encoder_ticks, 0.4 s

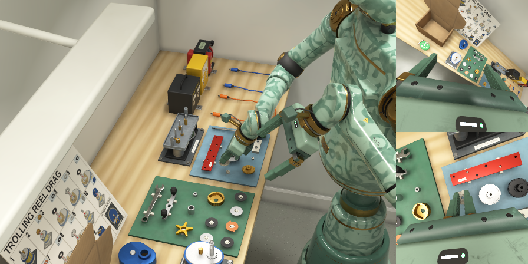R joints 27 33 -65 105 37 -102 -60, 411 -194 67, 46 -21 -86, -42 -91 0, 12. L joints 64 79 -26 137 118 -104 -90, 391 306 518, 66 -17 -73, -2 -98 21, 110. Torso joints 473. Base. Camera 636 1298 1396, -7 -77 -63, -99 10 -1
2356,2427,1309,3240,2471,891,1370,12,2777,2949,1754,3602,3388,869,1026,110,473,0,0,2048

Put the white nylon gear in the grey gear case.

2400,2394,1421,3177,2580,765,1452,0,2777,2949,1754,3602,3388,869,1026,110,473,0,0,2048
